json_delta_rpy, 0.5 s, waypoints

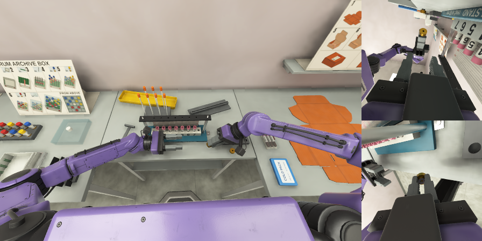R 365 -160 85, 1 60 -80, -5 -80 -60, 15. L 371 -10 104, -2 -100 0, 100 -2 0, 40. Base. Head -3 56. Camera 121 -4 649, 56 -3 -83, -5 -100 0

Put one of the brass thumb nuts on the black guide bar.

{"right": {"position": {"x": 2.1, "y": 40.7, "z": 11.2}, "rotation": {"roll": 29.1, "pitch": -1.7, "yaw": 0.0}, "grip": 0.00}, "left": {"position": {"x": 0.0, "y": 0.3, "z": 0.1}}, "base": {"forward": 0.1, "left": 0.0, "turn_left": 0.0}, "head": {"pan": 0.0, "tilt": -0.1}}
